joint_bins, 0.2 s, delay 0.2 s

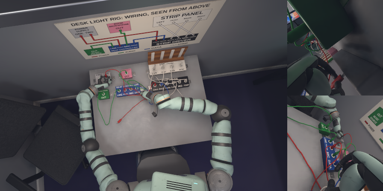R joints 92 40 -69 96 85 -71 55, 556 33 91, 0 0 -100, 70 71 0, 11, tips 14 22 90, 15 56 92, 6 36 62. L joints 57 41 -15 50 132 -63 -144, 744 267 51, 94 -24 -25, 27 96 6, 2, tips 15 -28 91, 15 -47 93, 5 -38 52. Torso joints 164. Base. Camera 393 59 1150, 17 -1 -99, -14 -99 -2

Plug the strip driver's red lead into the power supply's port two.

128 128 128 128 128 128 128 37 128 128 128 128 128 128 128 128 128 127 128 128 128 129 128 128 0 128 125 126 129 131 126 128 128 128 128 128 128 128
